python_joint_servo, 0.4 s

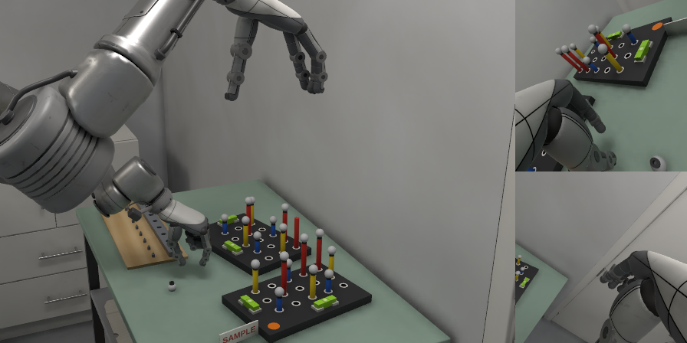R joints 64 91 -20 93 -91 96 -159, 538 -427 564, 0 0 -100, 100 0 0, 104, tips 9 -10 133, 25 112 135, 7 113 135, -11 113 131. L joints 50 39 -83 116 14 -72 74, 558 38 55, 6 7 -100, -91 40 -3, 16, tips 15 -28 134, 17 -73 136, 7 -47 80, -11 -44 71. Torso joints 832. Base. Camera 148 -1282 792, 37 86 -36, 92 -40 0
right.servo_j([1.125, 1.584, -0.342, 1.630, -1.586, 1.672, -2.775])
right.gripper.move(0.104)
right.move_thumb(0.009, -0.010, 0.133)
right.move_index(0.025, 0.112, 0.135)
right.move_middle(0.007, 0.113, 0.135)
right.move_ring(-0.011, 0.113, 0.131)
left.servo_j([0.872, 0.676, -1.443, 2.028, 0.242, -1.251, 1.286])
left.gripper.move(0.016)
left.move_thumb(0.015, -0.028, 0.134)
left.move_index(0.017, -0.073, 0.136)
left.move_middle(0.007, -0.047, 0.080)
left.move_ring(-0.011, -0.044, 0.071)
torso.move(0.832)
base.move(0.000, 0.000, 0.000)

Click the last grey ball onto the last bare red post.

right.servo_j([1.126, 1.583, -0.343, 1.629, -1.586, 1.672, -2.775])
left.servo_j([0.926, 0.625, -1.585, 2.069, 0.089, -1.389, 1.197])
left.move_middle(0.006, -0.047, 0.080)
